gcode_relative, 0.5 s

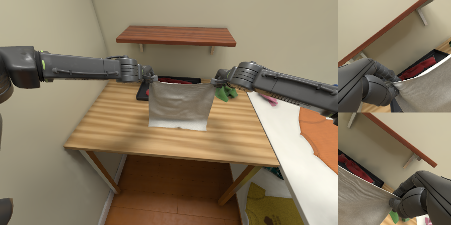R 664 -138 1099, 31 14 -94, 95 0 32, 0, tips 15 45 100, 15 52 107, 4 40 101, -11 41 102, -24 43 92. L 666 137 1099, 31 -14 -94, -95 0 -32, 0, tips 12 -45 100, 23 -42 104, 3 -48 105, -11 -41 102, -23 -42 92. Base. Head 6 45. Camera 136 8 1450, 71 7 -70, 10 -100 0

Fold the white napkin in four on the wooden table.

T1 G91 G1 X42.7 Y0.1 Z-34.4 A-0.9 B0.1 C-0.4 S0.0
T2 G91 G1 X42.4 Y0.5 Z-34.1 A0.9 B0.0 C0.1 S0.0
